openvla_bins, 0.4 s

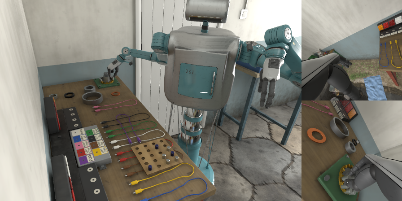R -294 -185 1687, -19 74 65, -85 21 -48, 4, tips 16 33 124, 16 59 125, 7 45 63. L 403 -15 798, -3 87 49, 30 -46 84, 96, tips 15 12 123, 21 -106 124, 4 -106 125. Base. Camera 1578, 3 -87 -49

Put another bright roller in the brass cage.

127 135 133 128 128 128 0 128 128 128 128 128 128 128 128 128 128 128 128 128 128 128 255 128 128 128 128 128 128 128 128 128 128 128 128
